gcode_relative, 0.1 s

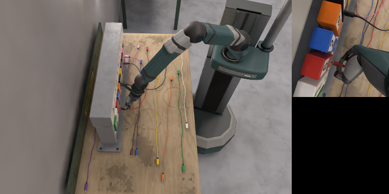R 513 -504 106, 76 -27 -59, -63 -7 -77, 2, tips 18 34 107, 18 57 109, 6 45 63. Base. Camera 1139 -164 1340, -51 -17 -84, -32 95 0

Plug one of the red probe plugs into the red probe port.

G91 G1 X0.4 Y-1.7 Z0.7 A0.0 B0.1 C-0.5 S0.1
